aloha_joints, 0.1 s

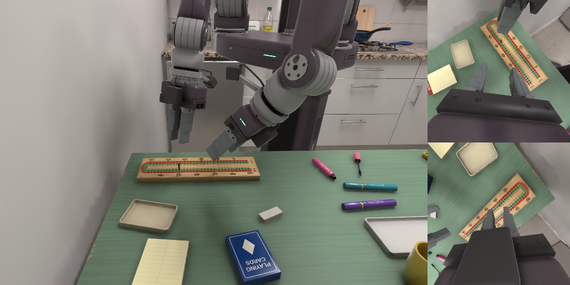R joints -35 56 6 86 -12 19 27, 495 96 111, 24 8 -97, 31 -95 -1, 22. L joints 24 43 26 91 63 44 18, 468 219 124, 20 -59 -78, -98 -17 -13, 50. Torso joints 779. Camera 791 552 386, -59 -66 -47, -75 66 2
[0.418, 0.751, 0.453, 1.586, 1.095, 0.771, 0.306, 0.53, -0.608, 0.975, 0.098, 1.494, -0.203, 0.336, 0.475, 0.23, 0.779]

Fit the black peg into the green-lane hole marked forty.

done
